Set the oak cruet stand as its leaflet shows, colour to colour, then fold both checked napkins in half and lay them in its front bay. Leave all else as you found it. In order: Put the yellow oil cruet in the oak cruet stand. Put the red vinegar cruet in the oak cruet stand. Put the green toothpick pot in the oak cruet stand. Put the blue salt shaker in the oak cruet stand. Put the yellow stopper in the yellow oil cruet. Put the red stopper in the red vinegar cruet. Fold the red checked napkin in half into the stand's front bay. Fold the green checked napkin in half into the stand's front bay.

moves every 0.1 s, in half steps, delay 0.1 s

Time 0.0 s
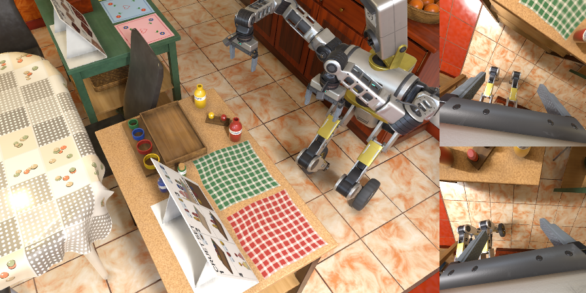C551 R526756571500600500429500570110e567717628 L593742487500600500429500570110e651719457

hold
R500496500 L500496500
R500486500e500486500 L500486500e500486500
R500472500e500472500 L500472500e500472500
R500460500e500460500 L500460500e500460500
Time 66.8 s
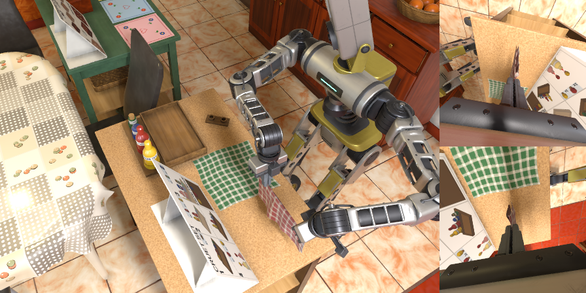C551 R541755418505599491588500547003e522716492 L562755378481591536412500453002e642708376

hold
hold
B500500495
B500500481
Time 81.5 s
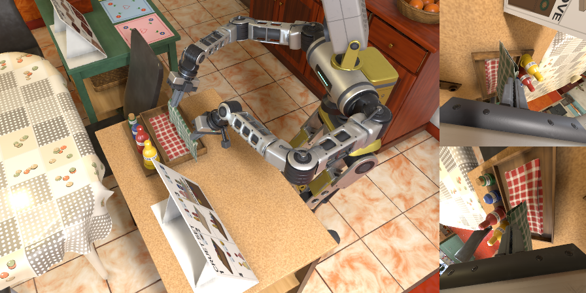C551 R452757511455583466574555538003e523721584 L473756470437576513426445462003e556711409

R407504548488500525500 L407506548487500527500
R414512536488500521500 L416516536490500521500
R430524514493500513500 L431528512493500515500
R446534495495500508500 L444536495
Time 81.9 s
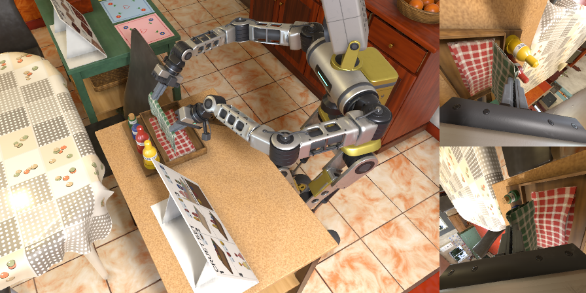C551 R434759519444573460565568533003e523725583 L455758478426567508435432467003e549714425

R469538489 L467542489
R490540495500500500500 L490542495
R515538507502500498500 L517540508500500498500
R535536517503502494500 L535540515502500496500
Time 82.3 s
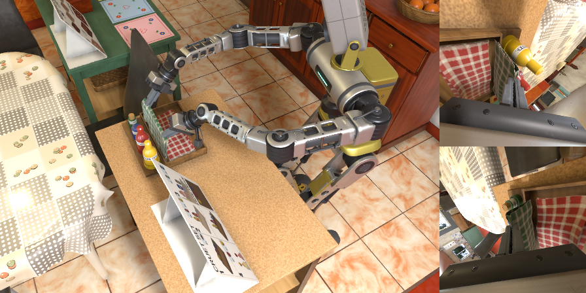C551 R431768518444572459564569533003e522729580 L452767477426567508435432467003e548719428

R544536522503502494500e518506540 L542538520503500494500
R544536522505500494500e519502538 L544536520503500492500
R542538522505500492500 L542538520503500492500
R540538520503500492500 L538538520503500494500
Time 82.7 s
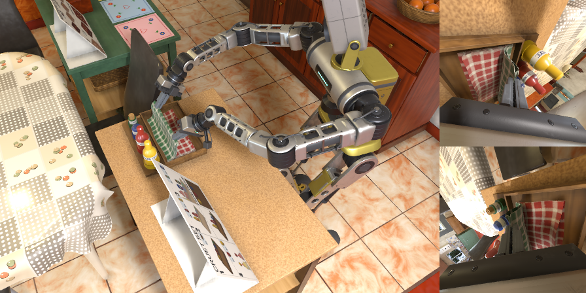C551 R441775523447576462568565535003e526730588 L461775482429570509432435466003e549722425

R536538519503500492500 L535540517505500492500
R533538517503500492500 L533538517505500492500
R531538515505500492500 L533538517503500492500
R529538515505500494500 L531538515503500494500
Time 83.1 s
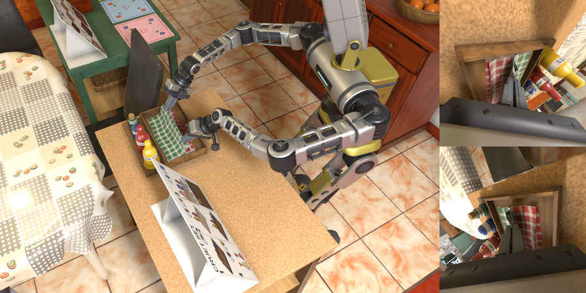C551 R448784526451579464571560536003e530732592 L469783485433573511429440464003e550727425

R525534514503500494500 L525532514502500496500
R519526510 L519526510502500496500
R510514505 L510514505
R504504502500498498520 L504504500500500498519
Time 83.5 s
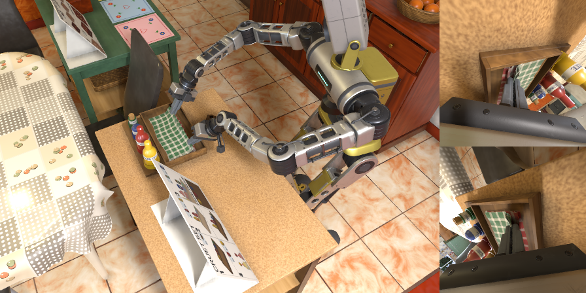C551 R452789528453581465573558537003e532733594 L473788488435575513427442463003e551730425

R502496502 L502496500
R504488502500500500500 L504488502
R512478505 L511478507
R519466510 L519468510
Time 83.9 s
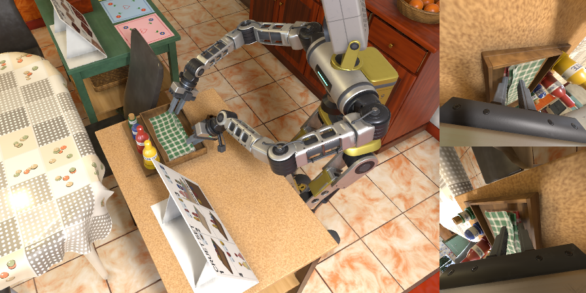C551 R453787529454581465573558537023e532732596 L474786488435575512427443463022e551728424

R523458512502500498500 L523458512
R525452512503500494534 L525450512502500496534
R525444512507500487500 L527446515507500487500
R525440512510500479500e488464499 L525440512510500479500
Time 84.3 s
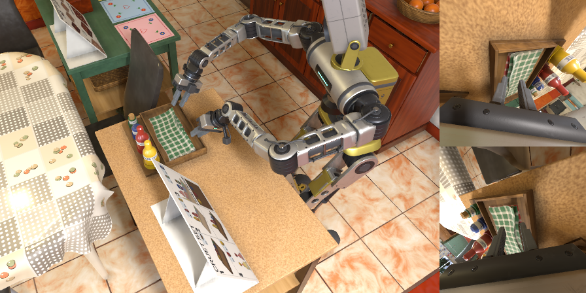C551 R459776532458584467575553539057e534728600 L480776491438577514425447461054e551723422

R521440510512500475500 L521438512512500475500e497458494
R519442510515500473500 L519442510515500473500
R517448508512500475500 L515448509512500475500
R514456505510500479500 L513458507510500479500
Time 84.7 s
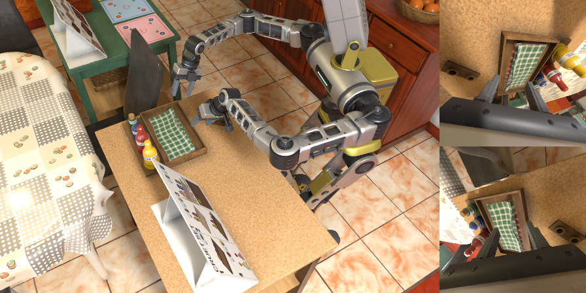C551 R463764534474593475584535543057e530721597 L484763493453586522416465457056e550716421

R510470505507500485500 L509468507507500485500
R506480503505500490500 L506482503505500490500
L502492500
R500498500
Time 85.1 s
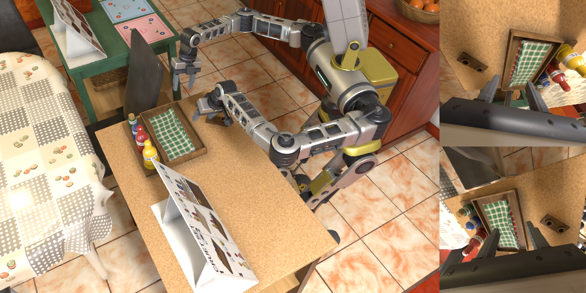C551 R464759535482596479586526544057e528718594 L485759494460588525414474456056e550714422

hold
hold
hold
hold
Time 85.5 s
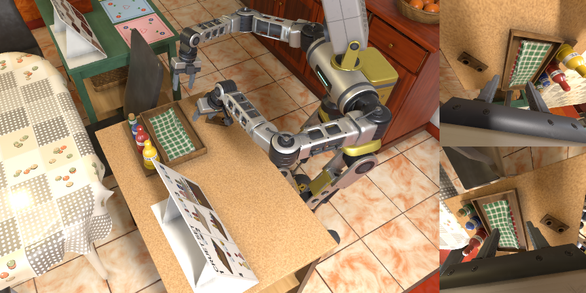C551 R464759535482596479586526544057e528718594 L485758494460588525414474456056e550714422

hold
hold
hold
